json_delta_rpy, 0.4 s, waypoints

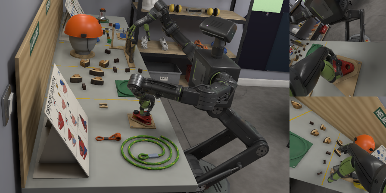R 396 -305 1080, 0 1 -100, 100 -9 0, 96, tips 15 -12 123, 21 106 124, 4 106 125, -13 107 122, -28 104 102. L 438 279 888, 1 -3 -100, 68 74 -1, 9, tips 18 -31 107, 17 -65 108, 6 -45 63, -10 -43 56, -22 -42 51. Base. Camera 782 1623 1659, -21 -87 -44, -98 18 12

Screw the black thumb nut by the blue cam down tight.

{"right": {"position": {"x": -0.2, "y": -0.8, "z": -0.4}, "thumb": {"thumb_x": -0.1, "thumb_y": 0.0, "thumb_z": 0.0}}, "left": {"position": {"x": -1.0, "y": -1.7, "z": -1.0}, "rotation": {"roll": 0.5, "pitch": 0.1, "yaw": -36.9}, "grip": 0.00, "thumb": {"thumb_x": 1.6, "thumb_y": -16.3, "thumb_z": -8.7}, "index": {"index_x": 3.6, "index_y": 17.6, "index_z": -9.6}, "middle": {"middle_x": 0.0, "middle_y": 0.0, "middle_z": 0.3}, "ring": {"ring_x": -0.2, "ring_y": -0.3, "ring_z": -0.2}, "little": {"little_x": 0.5, "little_y": 0.5, "little_z": 0.6}}, "base": {"forward": 0.1, "left": 0.0, "turn_left": 0.0}}
